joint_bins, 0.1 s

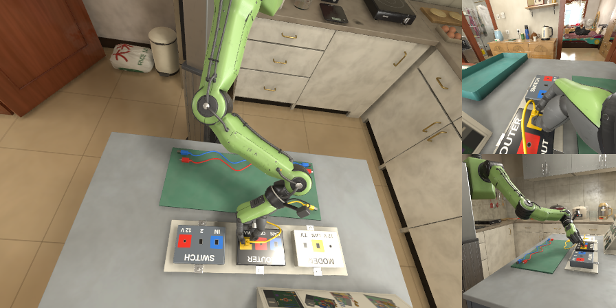R joints 1 44 78 -100 162, 329 -622 917, 24 -53 -81, -93 -37 -3, 0, tips 17 37 124, 18 57 126, 6 45 63, -10 43 56. Torso joints 827. Base. Camera 252 -754 1538, -11 50 -86, 91 40 12

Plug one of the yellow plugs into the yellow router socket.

128 128 129 127 128 0 127 118 132 127 138 133 128 128 128 128 128 128 128 128 128 128
